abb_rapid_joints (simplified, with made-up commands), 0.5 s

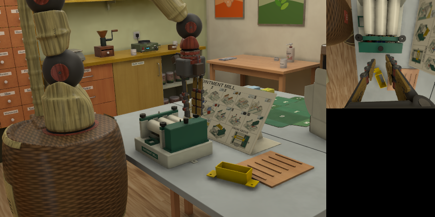R joints 23 -6 33 114 1 39 56, 407 -158 906, 1 1 -100, 99 16 1, 32. Torso joints 144. Base. Camera -219 -1152 1254, 44 85 -28, 88 -47 -6
MoveAbsJ [23.4,-6.5,33.4,113.8,1.2,39.0,56.2], v10, fine, tool0;
g_MoveTo 32.0;
Set_torso [143.9];
Set_base [0.0,0.0,0.0];

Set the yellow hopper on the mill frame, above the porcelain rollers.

MoveAbsJ [34.6,4.4,34.1,103.9,0.5,37.5,36.9], v300, fine, tool0;
g_MoveTo 60.3;
Set_base [0.1,0.0,0.0];
